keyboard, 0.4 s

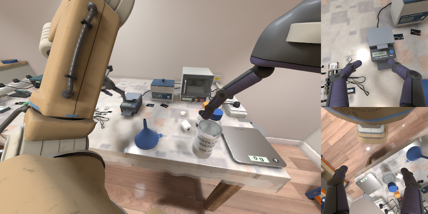R 138 125 103, 0 100 0, -69 0 72, 126, tips 0 -74 146, 0 74 147. L -234 282 502, 12 83 54, 96 3 -27, 62, tips 0 40 146, 0 -39 147. Camera 422, 0 58 81, 100 0 0

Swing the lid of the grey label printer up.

L> d19 f17 w11 i5 q5 l3 x16 thumb 0 -5 0 index 0 5 0
